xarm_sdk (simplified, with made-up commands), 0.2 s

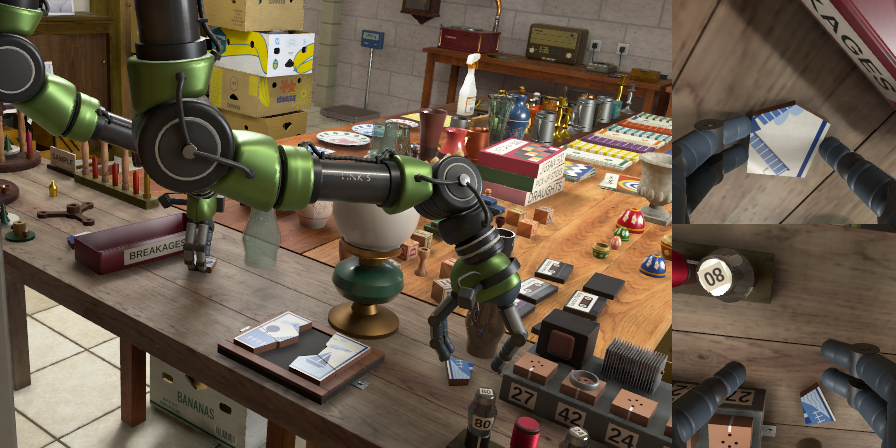R 481 -363 893, 0 0 -100, -55 83 0, 54, tips 0 -36 145, 12 35 146, -12 35 147. L 351 271 801, 0 0 -100, 60 80 0, 49, tips 0 34 146, 12 -31 147, -12 -33 147. Base. Camera -172 -964 1380, 53 78 -34, 84 -53 9
right.set_servo_cartesian([481.3, -362.8, 893.4, 180.0, 0.0, -146.6])
right.set_gripper_position(363)
right.move_thumb(0.0, -36.3, 145.0)
right.move_index(11.5, 34.6, 146.2)
right.move_middle(-11.5, 34.7, 146.5)
left.set_servo_cartesian([351.3, 271.0, 801.3, 179.9, -0.1, 143.0])
left.set_gripper_position(330)
left.move_thumb(0.0, 34.0, 145.6)
left.move_index(11.5, -31.3, 146.7)
left.move_middle(-11.5, -32.8, 147.0)
base.move(0.0, 0.0, 0.0)

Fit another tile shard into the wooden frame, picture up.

right.set_servo_cartesian([481.2, -362.7, 893.5, 180.0, 0.0, -146.6])
right.move_thumb(0.0, -36.6, 145.0)
right.move_index(11.5, 34.2, 146.1)
right.move_middle(-11.5, 35.1, 146.6)
left.set_gripper_position(216)
left.move_thumb(0.0, 24.0, 143.6)
left.move_index(11.5, -26.3, 145.7)
left.move_middle(-11.5, -25.8, 146.0)
base.move(-0.1, 0.0, 0.0)
